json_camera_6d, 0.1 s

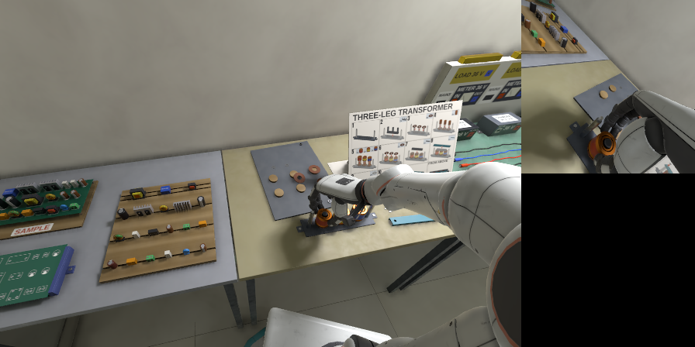R 205 132 758, 0 68 73, -52 -62 58, 38, tips 21 35 176, 33 94 178, 9 93 177, -15 61 79, -31 59 72. Base. Camera 711, 0 -68 -73
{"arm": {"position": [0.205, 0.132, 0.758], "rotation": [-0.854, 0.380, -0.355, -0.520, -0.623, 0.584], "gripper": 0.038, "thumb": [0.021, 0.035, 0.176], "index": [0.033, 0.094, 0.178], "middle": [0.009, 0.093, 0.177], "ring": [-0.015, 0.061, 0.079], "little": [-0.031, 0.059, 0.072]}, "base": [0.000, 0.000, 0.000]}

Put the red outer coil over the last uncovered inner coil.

{"arm": {"position": [0.206, 0.132, 0.758], "rotation": [-0.854, 0.380, -0.355, -0.520, -0.623, 0.584], "gripper": 0.023, "thumb": [0.021, 0.047, 0.174], "index": [0.032, 0.088, 0.177], "middle": [0.009, 0.087, 0.175], "ring": [-0.014, 0.061, 0.080], "little": [-0.030, 0.059, 0.072]}, "base": [0.000, 0.000, 0.000]}
